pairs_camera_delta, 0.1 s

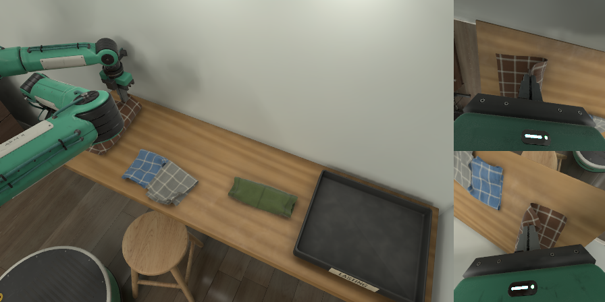R -482 -74 1085, 41 55 73, -91 33 26, 2. L -400 -209 1211, 1 59 80, 91 32 -24, 2. Base. Camera 927, 0 -60 -80

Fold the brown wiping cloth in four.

R: position x=-17 y=+3 z=+16 rotation rx=+2.2 ry=+6.1 rz=+5.2 grip=+3 | L: position x=-9 y=+4 z=+13 rotation rx=-0.1 ry=+1.2 rz=+1.6 grip=-2 | base forward=+0 left=+0 turn_left=+0.0
